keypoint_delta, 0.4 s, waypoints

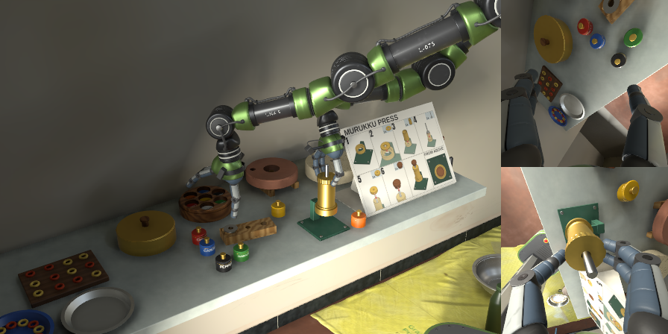R 201 871 1640, -6 99 13, -48 -14 87, 49, tips 0 -33 145, 12 33 146, -12 33 146. L -135 821 1447, -42 88 23, 77 48 -42, 126, tips 0 75 145, 12 -74 147, -12 -74 147. Base. Camera 1061, -2 45 89, 100 4 0

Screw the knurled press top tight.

R482500500473498513592502487t500523494i500481496m500482496 L501500500499500500499500500 B500501500
